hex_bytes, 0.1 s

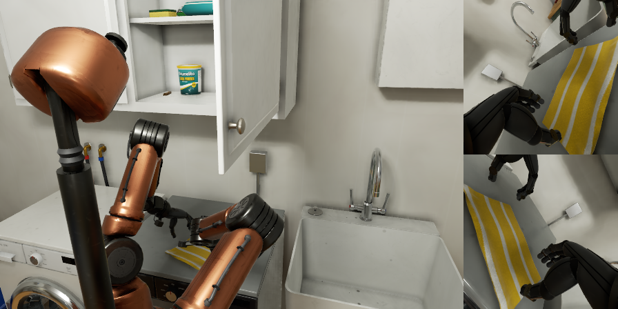R -54 690 948, 14 98 13, 25 -16 95, 54, tips 12 6 104, 17 72 105, 3 73 105, -11 73 102. L -198 686 1077, 8 99 9, -85 12 -51, 54, tips 13 -6 104, 17 -72 106, 3 -73 106, -11 -73 102. Camera 1629, -1 33 94, 100 2 0

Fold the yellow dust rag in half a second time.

8288247F97DB7EB71353B8008008008008008008008008008008008008127C88047EA8078E353E800800800800800800800800800800800800
